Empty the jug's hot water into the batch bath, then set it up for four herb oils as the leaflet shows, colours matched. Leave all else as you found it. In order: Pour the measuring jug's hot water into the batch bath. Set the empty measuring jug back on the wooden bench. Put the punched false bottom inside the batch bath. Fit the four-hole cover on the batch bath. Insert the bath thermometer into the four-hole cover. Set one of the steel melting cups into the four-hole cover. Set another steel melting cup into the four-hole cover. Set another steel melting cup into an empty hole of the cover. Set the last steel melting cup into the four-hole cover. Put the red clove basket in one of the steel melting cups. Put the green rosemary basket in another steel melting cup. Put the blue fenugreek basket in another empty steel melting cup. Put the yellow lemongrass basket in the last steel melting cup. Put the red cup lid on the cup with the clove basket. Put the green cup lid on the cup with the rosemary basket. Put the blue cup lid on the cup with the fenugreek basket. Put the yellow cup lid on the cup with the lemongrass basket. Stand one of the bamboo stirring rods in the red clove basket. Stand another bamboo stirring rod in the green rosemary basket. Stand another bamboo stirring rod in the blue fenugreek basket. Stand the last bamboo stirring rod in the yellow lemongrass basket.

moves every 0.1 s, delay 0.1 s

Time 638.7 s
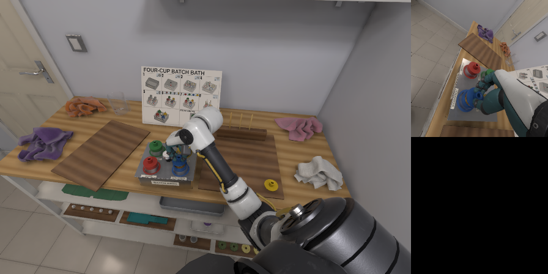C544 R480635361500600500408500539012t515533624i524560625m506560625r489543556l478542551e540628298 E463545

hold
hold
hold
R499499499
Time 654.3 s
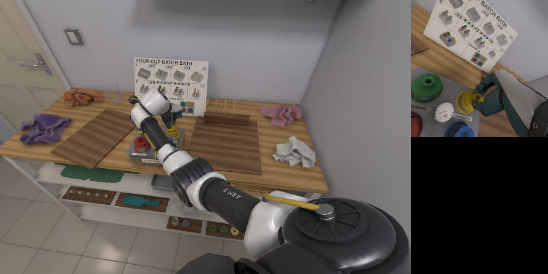C544 R466637411499600504526496596011t515529624i524555626m506555625r490543556l478542551e497602315 E463545

R500506498
hold
hold
hold
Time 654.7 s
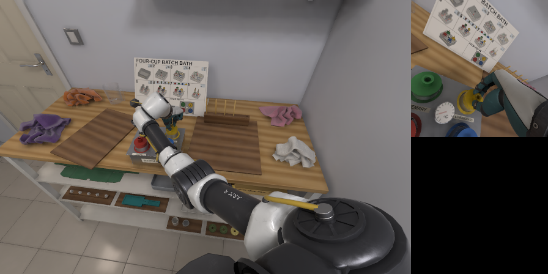C544 R466640411499600505526495596011t514529624i524554625m506555625r490543556l478542551e497603314 E463545

R500499499t500507499i499496499m500497499
Rt501500500i500499500m500499500
Rt500498500i500502500m500502500
Rt500496500i500504500m500504500
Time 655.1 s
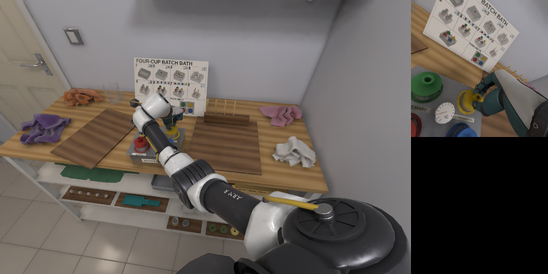C544 R466640412499600505526495596012t515528625i524555626m506555625r490543556l478542551e497603314 E463545

Rt500491499i500515499m500515500r500499502l500499501
Rt500490499i499515499m500516499r500500504l501498505
Rt500491500i499511500m500511500r500499504l500499503
Rt500494500m500503500r500498506l501498506
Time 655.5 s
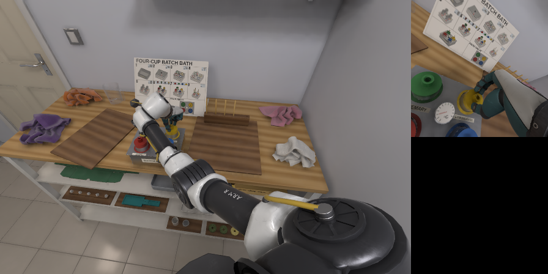C544 R466640412499600505526495596031t515521624i524567625m507567625r490542558l478541552e498603314 E463545

R500491498t500500501r500498505
R500479498t500506500i500499500r500499504
R499471498t500507500r500500502l500500502
R499469499r500500502
